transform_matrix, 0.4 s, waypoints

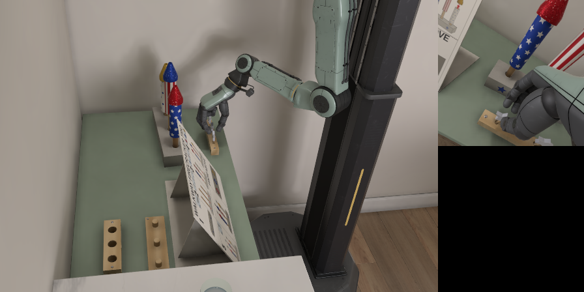R 341 -160 93, -2 13 -99, 100 -2 -2, 17, tips 20 38 148, 31 74 150, 8 75 149, -13 49 80. Base. Camera 645 1286 1195, -17 -76 -63, -98 18 5
matrix: 0.026 0.999 -0.018 0.341 0.992 -0.024 0.126 -0.160 0.125 -0.021 -0.992 0.093; gripper: 0.017; thumb: 0.020 0.038 0.148; index: 0.031 0.074 0.150; middle: 0.008 0.075 0.149; ring: -0.013 0.049 0.080
base: 0.000 0.000 0.000

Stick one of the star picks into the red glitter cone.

matrix: 0.027 0.999 -0.018 0.340 0.992 -0.025 0.127 -0.159 0.127 -0.021 -0.992 0.070; gripper: 0.007; thumb: 0.020 0.042 0.148; index: 0.031 0.069 0.150; middle: 0.008 0.068 0.149
